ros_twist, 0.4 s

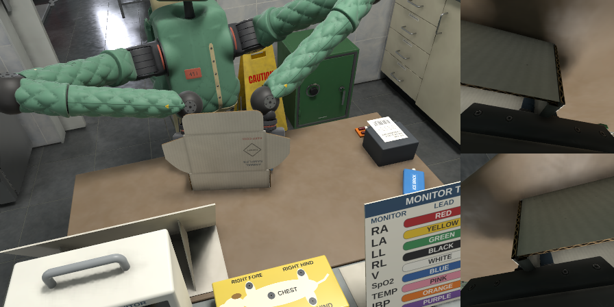R 619 -178 19, 40 -15 -90, 35 94 0, 10. L 704 39 20, 42 -16 -90, 36 93 0, 10. Base. Camera 1475 -290 832, -72 20 -67, 34 94 -8

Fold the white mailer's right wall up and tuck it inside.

right_twist: {linear: {x: 0.003, y: 0.001, z: 0.042}, angular: {x: 0.01, y: 0.01, z: -0.01}}
right_gripper: {position: 0.055}
left_twist: {linear: {x: -0.003, y: 0.003, z: 0.037}, angular: {x: 0.04, y: 0.10, z: 0.00}}
left_gripper: {position: 0.009}
cmd_vel: {linear: {x: 0.000, y: 0.000}, angular: {z: 0.000}}
